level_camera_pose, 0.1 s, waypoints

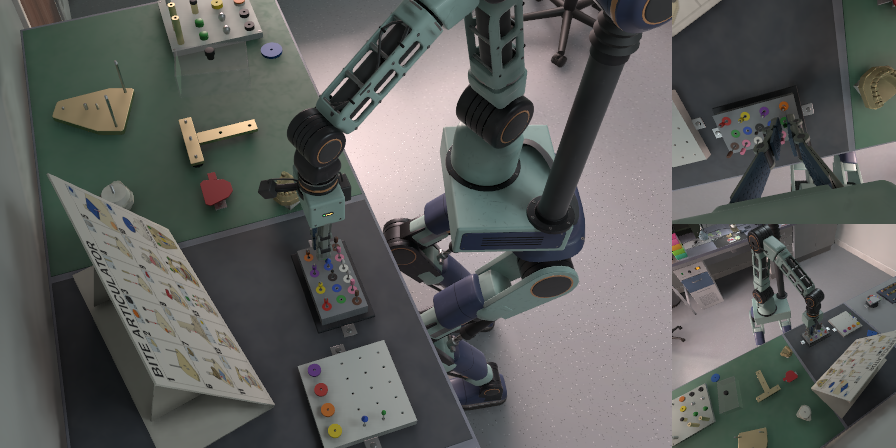R -40 1074 748, 0 100 1, -31 -1 95, 12. Base. Camera 1138, -1 80 60, 100 1 0
R490768437500600501469499595012 B500500500

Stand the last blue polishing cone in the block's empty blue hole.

R490764437500600500469500595011
